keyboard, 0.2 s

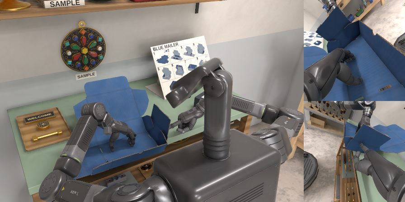R 169 742 966, -11 97 -20, -99 -13 -9, 0, tips 36 85 80, 29 148 91, 5 40 64, -10 37 58, -22 37 54. L -99 752 899, 0 100 2, -89 1 -46, 70, tips 15 -4 125, 21 -89 125, 4 -89 125, -12 -90 122, -28 -91 109. Base. Camera 1569, 2 51 86, 100 -4 0

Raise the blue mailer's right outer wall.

R> a13 r5 w16 i6 q6 index -5 1 -1 L> x15
